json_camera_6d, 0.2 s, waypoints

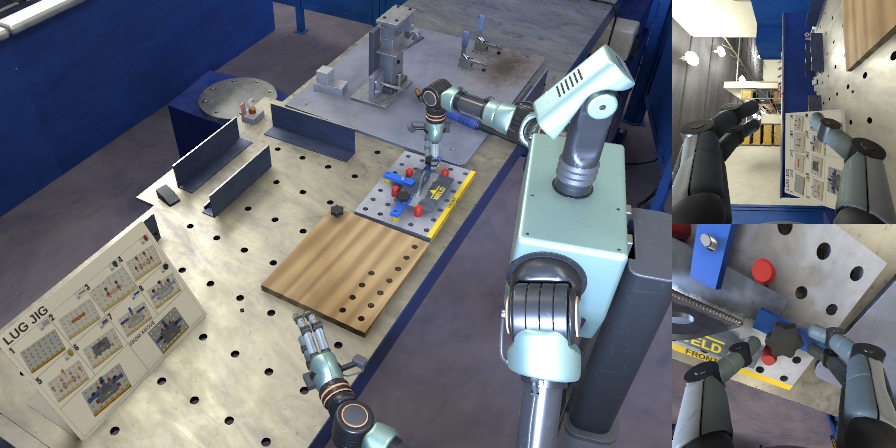R 302 -203 2024, 3 74 67, 0 -67 74, 52, tips 0 -35 146, 12 34 146, -12 34 146. L -65 213 1298, -40 -62 68, -2 74 67, 55, tips 0 37 145, 12 -35 146, -12 -35 146. Base. Camera 1283, -3 -74 -67
{"right": {"position": [0.302, -0.203, 2.024], "rotation": [-0.999, 0.023, 0.026, 0.004, -0.671, 0.742], "gripper": 0.052, "thumb": [0.000, -0.035, 0.146], "index": [0.012, 0.034, 0.146], "middle": [-0.012, 0.034, 0.146]}, "left": {"position": [-0.065, 0.213, 1.298], "rotation": [0.915, -0.254, 0.313, -0.022, 0.745, 0.667], "gripper": 0.055, "thumb": [0.000, 0.037, 0.145], "index": [0.012, -0.035, 0.146], "middle": [-0.012, -0.035, 0.146]}, "base": [0.000, 0.000, 0.000]}

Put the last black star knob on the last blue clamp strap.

{"right": {"position": [0.277, -0.218, 1.990], "rotation": [-0.996, 0.082, -0.038, -0.084, -0.666, 0.741], "gripper": 0.052, "thumb": [0.000, -0.036, 0.146], "index": [0.012, 0.034, 0.146], "middle": [-0.012, 0.035, 0.146]}, "left": {"position": [-0.065, 0.213, 1.298], "rotation": [0.915, -0.254, 0.313, -0.021, 0.745, 0.667], "gripper": 0.056, "thumb": [0.000, 0.036, 0.145], "index": [0.012, -0.036, 0.146], "middle": [-0.012, -0.036, 0.146]}, "base": [0.000, 0.000, 0.000]}
